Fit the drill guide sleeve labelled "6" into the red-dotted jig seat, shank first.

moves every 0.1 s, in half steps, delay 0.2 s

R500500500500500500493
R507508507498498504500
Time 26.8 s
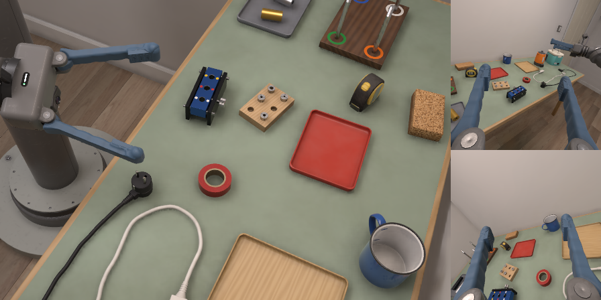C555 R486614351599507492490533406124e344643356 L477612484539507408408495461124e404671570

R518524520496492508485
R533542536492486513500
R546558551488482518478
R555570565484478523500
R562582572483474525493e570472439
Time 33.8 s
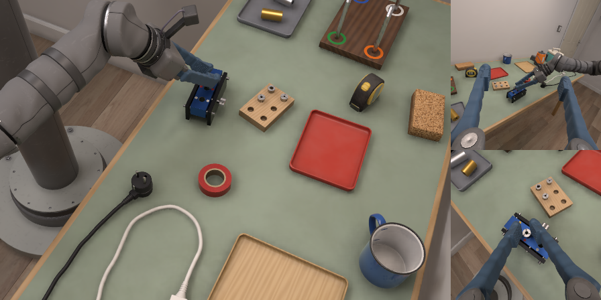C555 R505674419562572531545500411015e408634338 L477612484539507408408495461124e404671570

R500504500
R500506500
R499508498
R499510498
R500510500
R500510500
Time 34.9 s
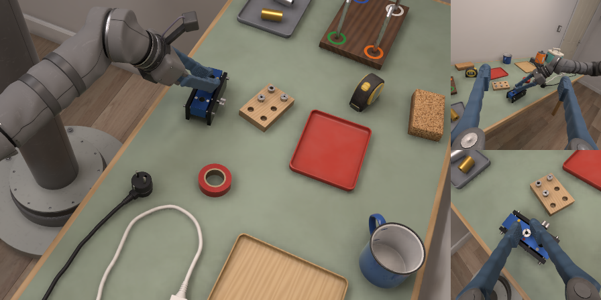C555 R505677418562572531546500411015e407635338 L477612484539507408408495461124e404671570

hold
hold
R500500500500500500513
hold
hold
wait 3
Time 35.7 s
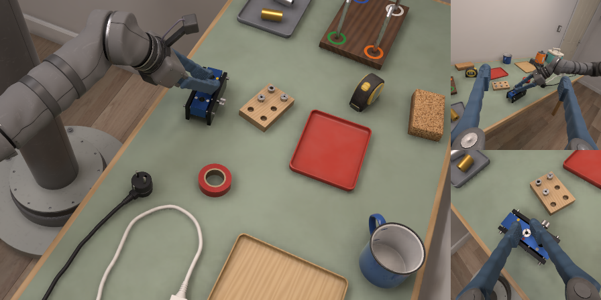C555 R505678418562572531545500411015e407635338 L477612484539507408408495461124e404671570

R500498500500500500514
R500486500
R497468499500500500516
R489446495e505472485
R482434490500500500515e499458477
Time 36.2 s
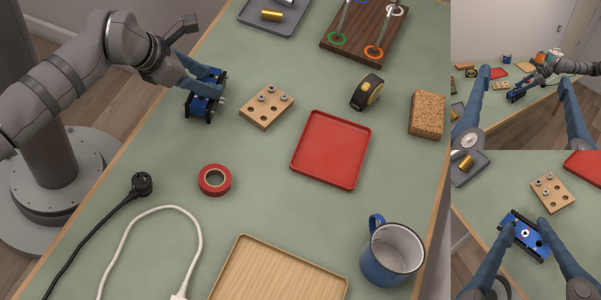C555 R505677418561572531546500411042e407635338 L477612484539507408408495461124e404671570

R472430487e495446470
R470432484e490436466
R470442484
R472450487
R478460488
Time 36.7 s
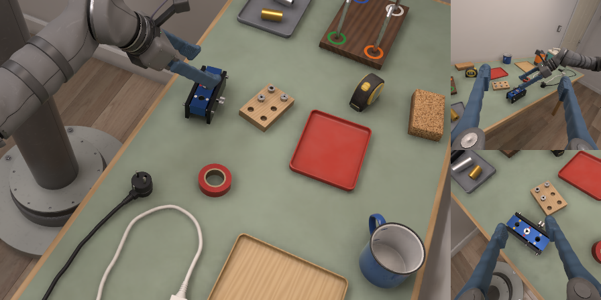C555 R500663416562572531545500411070e406623332 L477612484539507408408495461124e404671570

R483472492
R491484494
hold
hold
hold
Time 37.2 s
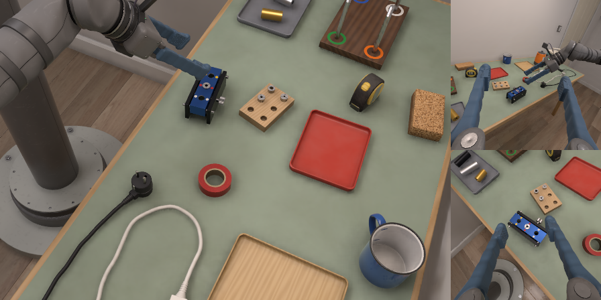C555 R497656414562572531545500411070e404615328 L477612484539507408408495461124e404671570

hold
hold
hold
hold
hold
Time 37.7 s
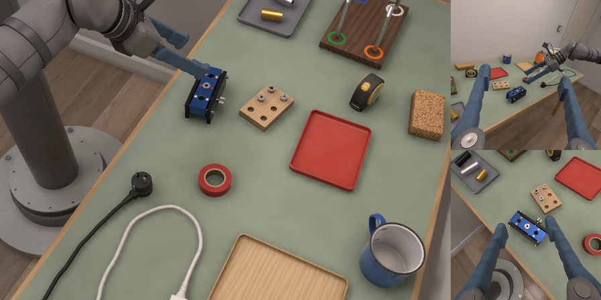C555 R496656414562572531545500411070e404615328 L477612484539507408408495461124e404671570

hold
hold
hold
